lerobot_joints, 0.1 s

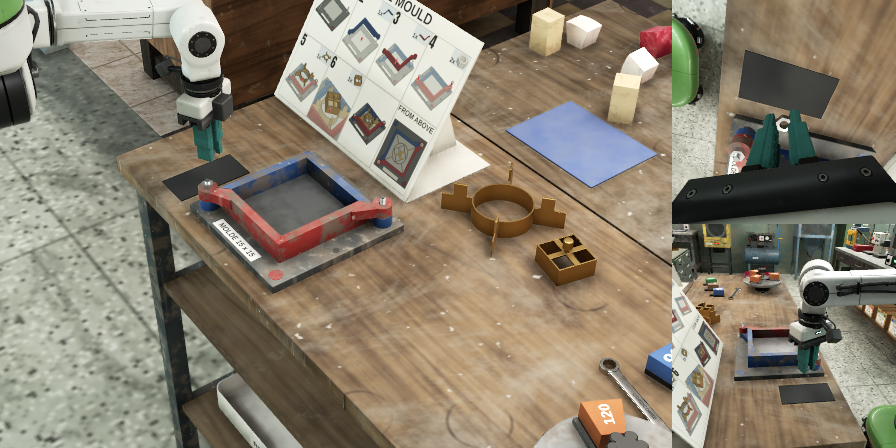R joints -79 73 99 93 -72 -82 47, 738 218 75, 0 0 -100, 89 45 0, 16. Torso joints 527. Base. Camera 30 -1167 1164, 44 63 -63, 81 -58 -1
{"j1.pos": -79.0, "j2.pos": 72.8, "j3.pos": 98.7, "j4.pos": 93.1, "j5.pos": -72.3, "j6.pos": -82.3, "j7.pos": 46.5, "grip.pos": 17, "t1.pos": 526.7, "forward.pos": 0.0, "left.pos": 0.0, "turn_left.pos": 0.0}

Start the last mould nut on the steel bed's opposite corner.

{"j1.pos": -78.3, "j2.pos": 73.1, "j3.pos": 96.1, "j4.pos": 94.4, "j5.pos": -72.6, "j6.pos": -85.2, "j7.pos": 34.9, "grip.pos": 0, "t1.pos": 526.7, "forward.pos": 0.0, "left.pos": 0.0, "turn_left.pos": 0.0}
